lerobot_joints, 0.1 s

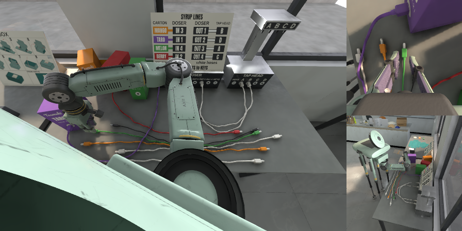R joints -21 93 -83 115 90 -84 24, 295 481 65, -8 20 -98, 92 39 0, 25. Torso joints 608. Base. Head 24 57. Camera 220 29 545, 50 22 -84, 41 -91 0
{"j1.pos": -20.8, "j2.pos": 92.6, "j3.pos": -82.8, "j4.pos": 115.2, "j5.pos": 90.3, "j6.pos": -84.3, "j7.pos": 23.5, "grip.pos": 21, "t1.pos": 608.4, "forward.pos": 0.0, "left.pos": 0.0, "turn_left.pos": 0.0, "pan.pos": 24.0, "tilt.pos": 56.9}

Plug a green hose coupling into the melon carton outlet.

{"j1.pos": -20.8, "j2.pos": 92.4, "j3.pos": -83.0, "j4.pos": 115.3, "j5.pos": 90.1, "j6.pos": -84.2, "j7.pos": 23.6, "grip.pos": 21, "t1.pos": 608.3, "forward.pos": 0.2, "left.pos": 0.1, "turn_left.pos": 0.0, "pan.pos": 24.1, "tilt.pos": 56.8}
